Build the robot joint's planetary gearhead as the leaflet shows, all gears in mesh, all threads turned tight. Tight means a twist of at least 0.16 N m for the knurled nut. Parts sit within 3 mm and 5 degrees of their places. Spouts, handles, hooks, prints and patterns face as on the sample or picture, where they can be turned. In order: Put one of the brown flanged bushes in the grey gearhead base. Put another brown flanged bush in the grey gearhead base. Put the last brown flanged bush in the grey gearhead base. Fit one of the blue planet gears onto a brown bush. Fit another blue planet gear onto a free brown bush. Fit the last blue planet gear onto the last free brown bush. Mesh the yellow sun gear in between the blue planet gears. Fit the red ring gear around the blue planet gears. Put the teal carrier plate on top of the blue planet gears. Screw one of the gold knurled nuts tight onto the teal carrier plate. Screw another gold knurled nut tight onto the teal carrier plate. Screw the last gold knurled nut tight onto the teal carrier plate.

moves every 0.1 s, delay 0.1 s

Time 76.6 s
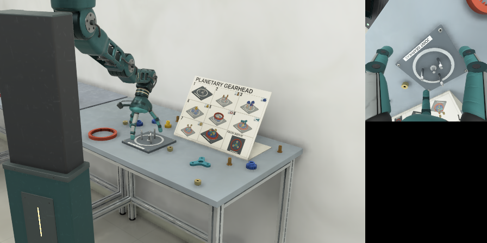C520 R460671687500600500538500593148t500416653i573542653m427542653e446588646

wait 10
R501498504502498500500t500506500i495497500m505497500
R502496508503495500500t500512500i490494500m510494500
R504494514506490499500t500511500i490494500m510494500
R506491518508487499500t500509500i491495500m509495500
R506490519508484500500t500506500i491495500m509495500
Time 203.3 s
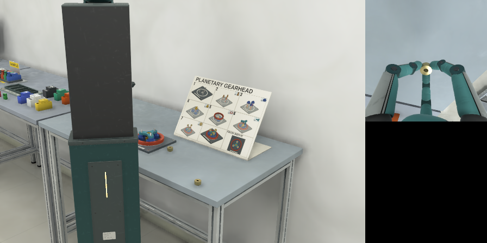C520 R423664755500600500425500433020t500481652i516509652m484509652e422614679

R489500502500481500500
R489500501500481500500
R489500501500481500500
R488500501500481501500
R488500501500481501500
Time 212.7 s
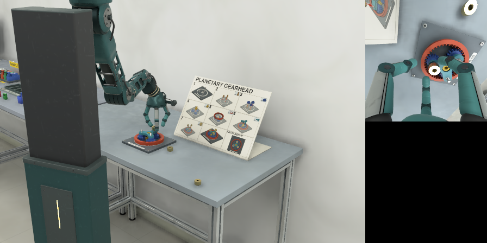C520 R476671704500600500416500446050t500469652i533519654m473516652e444612631

R485500508
R486499513i495497498
R490499515i492496498
R496499515i491495498
R502499513i490494498
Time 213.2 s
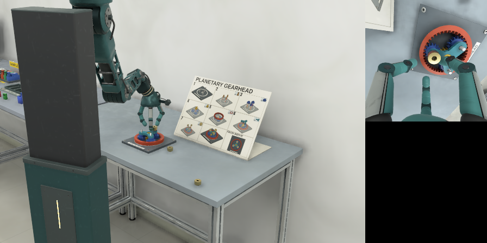C520 R469671708500600500416500446050t500469652i533519653m473516652e441610634

R507500508
R512500504
R516500499
R518501495
R517502490i506503502
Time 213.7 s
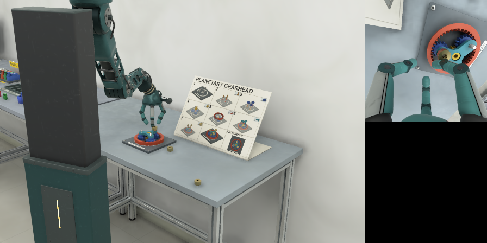C520 R472671712500600500416500446039t500469652i519511650m473516652e443607638

R515502486i509505503
R510502484i512507504
R505503484i514508504
R498503487i515509504
R493502490i512507503
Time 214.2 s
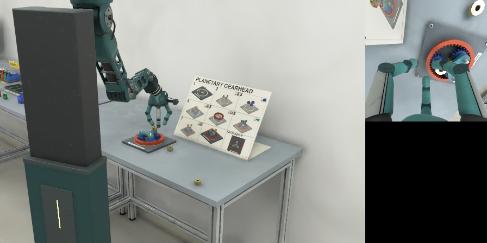C520 R478671707500600500416500446042t500469652i522513651m473516652e445610634

R490500496i505503501
R487501500i497499500
R486500505i495497499
R486500508i495497499
R487500512i494497498
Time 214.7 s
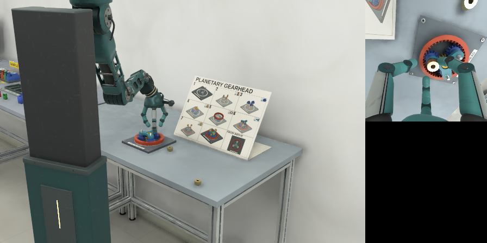C520 R473671705500600500416500446050t500469652i532519653m473516652e443612631

R490500514i492495498
R495499515i491495498
R501499514i490494498
R508500509
R512500504i495497499
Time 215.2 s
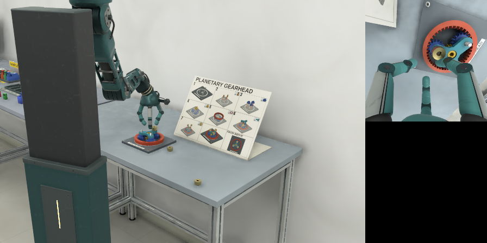C520 R469671711500600500416500446046t500469652i527515652m473516652e442608637

R515500498
R516501494i502501501
R516502490i506503502
R515502486i509505503
R510503484i511507503
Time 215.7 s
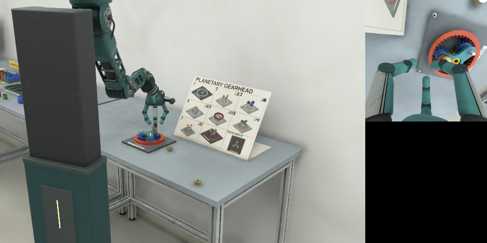C520 R475671711500600500416500446038t500469652i517510649m473516652e444608637

R505503484i513508504
R498503486i514508504
R494502490i511506503
R495500495i503502500
Ri497498499
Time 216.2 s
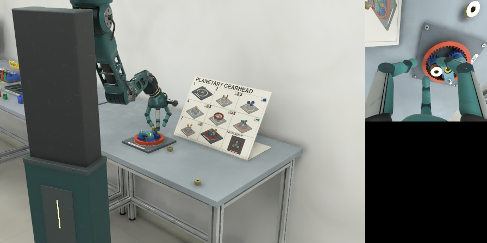C520 R477672705500600500416500446049t500469652i531518653m473516652e444611632

hold
hold
R497501496500492500500t500505500i496498500m504498500
R494501492500484500500t500510500i492495500m509495500
R493502489500480500500t500511500i490494500m510494500
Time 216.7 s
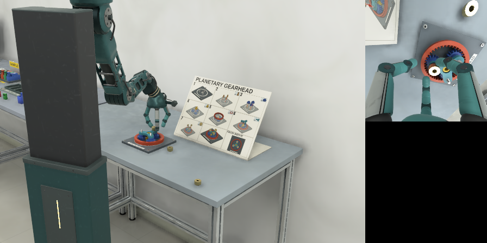C520 R476672704500600500418500443045t500470652i528516652m474515652e444612630

R494501491501479500500t500510500i489494500m509495500
R497502495500476500500t500504500i495497500m504498500
R499501498500475500500t500503500i495497500m499500500
R500501500500483501500t500509496i490494494m510494494
R500501499500494501500t500517491i479488487m521488487
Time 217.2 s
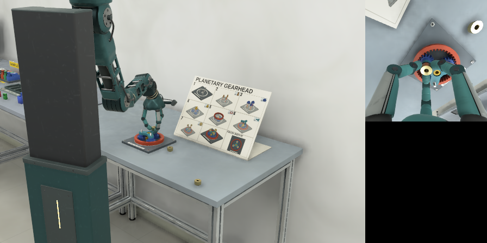C520 R474672701501600500446500416023t500481653i518510653m482510653e444616623

R500500500500504500500t500516492i481489488m520488488
R499500500500512500500t500513494i484491491m517490491
R499500499500528500500t500513493i484491490
R499500499500543500500
R499500500499552500500t500516492i481489489m520488489
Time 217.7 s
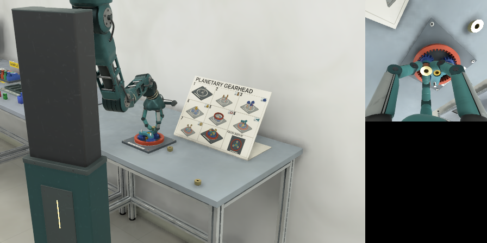C520 R474672700500600501436500423020t500482652i516509652m484509651e443615623

R499500500499554500500t500519490i478487486m523486486
R499499500500553500500t500522487i474485482m527484481
R499499500500553500500m526484482
R500500500499554500500t500522488m526484482
R499499500499554500500m526484482
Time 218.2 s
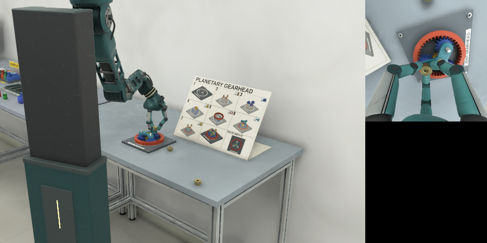C520 R474673700499600501400499504019t500483651i516509651m484509651e443609636

R499499501499554500500t500522488m527484481
R500499500499549500500
R500499500499532500500
R500499500500513500500
hold
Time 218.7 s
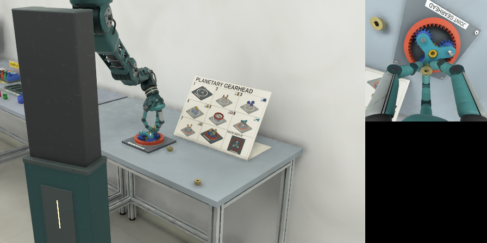C520 R474673700500600500436500577019t500483651i516509651m484509651e448592653

Rm526484482
Rt500517491i480488487m521487487
Rt500506498i493496497m507495497
Rt500499500i501500500m499500500
Rt500499500
R500500500500498500500t500499499i501501499m499501499
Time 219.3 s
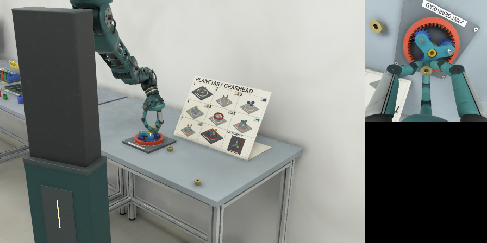C520 R474672700500600500438500578021t500482652i517510652m483510652e448592654

R500500500500494500500t500498499i501501499m499501499
R500500500500488500500t500497500i503502500m497502500
R499500501500473500500t500497500
R499500500500457500500
R500500499500449500500t500498500
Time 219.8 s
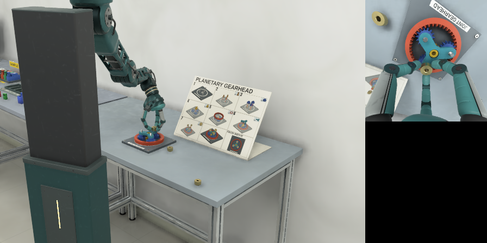C520 R474672701500600500424500565029t500478651i520511652m480511652e446597650

R500500498500447500500t500498501i501501501m499501501
R500500499500447499500t500498501
R500500499500447499500
R501500499500447500500m499500500
R501500499500447500500i501500500
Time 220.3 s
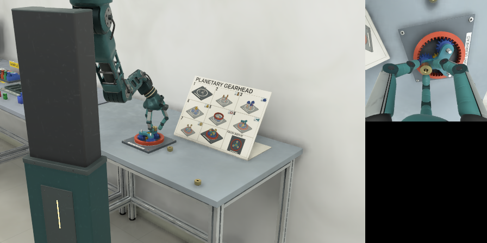C520 R474672701500600500402500478033t500475652i522512653m479512653e442611632

R500500500501447500500
R501500500501451500500
R501500500501468500500
hold
R500501500500498500500
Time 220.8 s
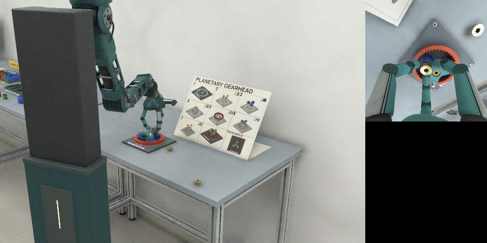C520 R474672701500600500450500413034t500475652i522513653m478513652e444616623

hold
Rt500503500i497498500m502499500
R500500499t500505500i495497500m504498500
hold
R500500499500501500500t500505500i495497500m504498500
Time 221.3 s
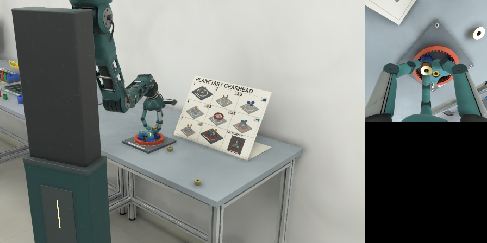C520 R474672701500600501452501412030t500478652i520512653m480512652e444616622

R500500500500502500500t500504500i496498500m504497500
R499500500500508500500t500505498i493496497m506496497
R499500500500517500500t500514493i482489489m518490490
R499501500499532500500t500520488i474485481m526485482
R499500500499544500500t500518490i477487485m522487486
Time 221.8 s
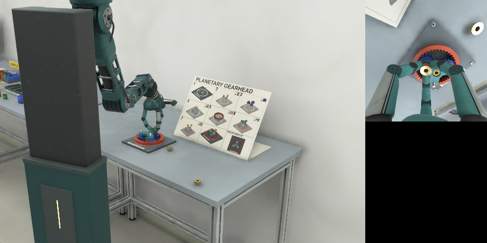C520 R474672700500600501442501419021t500481652i516509653m484510652e443616623

R499499500500550500500
R500499500500551500500t500519489i476486483m524486484
R500499500500552500500t500521489i474485482m525485483
R500499501500552500500
R500499501500551500500t500521488i473484481m526485482
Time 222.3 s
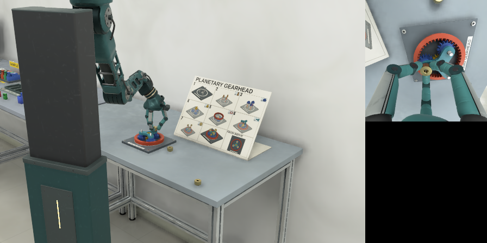C520 R474673700499600500401499490019t500482651i515509652m484509651e442610634

R500499501500551500500i473484481
R500499501499551500500i474484481
R500499501499548500500
R500498500500531500500
R500498500500513500500
